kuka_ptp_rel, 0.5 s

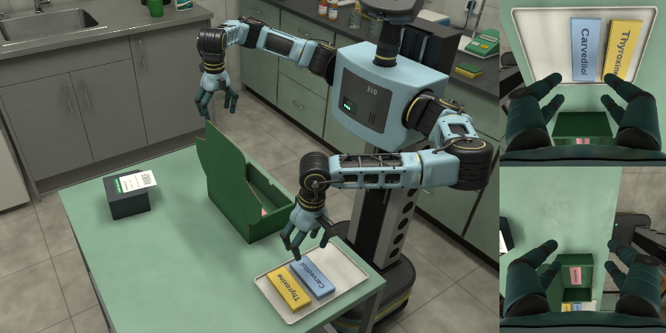R joints 113 51 -94 94 106 -103 -136, 483 -244 211, 0 0 -100, -100 0 0, 69, tips 19 -43 131, 19 43 131, -19 43 131, -19 -43 131. L joints 110 49 -111 91 103 -83 -142, 520 254 92, 0 -1 -100, 100 -2 0, 58, tips 19 37 131, 19 -37 131, -19 -37 131, -19 37 131. Torso joints 595. Base. Camera 1005 769 850, -43 -68 -60, -84 54 0

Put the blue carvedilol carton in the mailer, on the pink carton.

R: GRIP(69.1)
L: PTP_REL {A1 -1.58, A2 3.02, A3 -0.21, A4 -0.67, A5 -1.50, A6 0.70, A7 -3.62}
L: GRIP(56.7)
